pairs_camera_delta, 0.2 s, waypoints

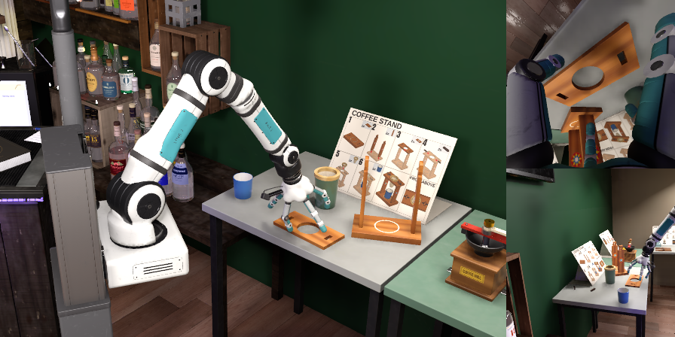R 163 140 2097, 29 73 62, 66 -62 43, 130, tips 0 -73 147, 113 -36 129, 43 59 147, -43 59 147, -112 -36 129. Base. Camera 1110, 1 -90 -43

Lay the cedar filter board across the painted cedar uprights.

position x=+7 y=+10 z=+10 rotation rx=-5.1 ry=-2.9 rz=+5.9 grip=+1 thumb thumb_x=+0 thumb_y=+0 thumb_z=+0 middle middle_x=+0 middle_y=+0 middle_z=+0 ring ring_x=+0 ring_y=+0 ring_z=+0 | base forward=+0 left=+0 turn_left=+0.0
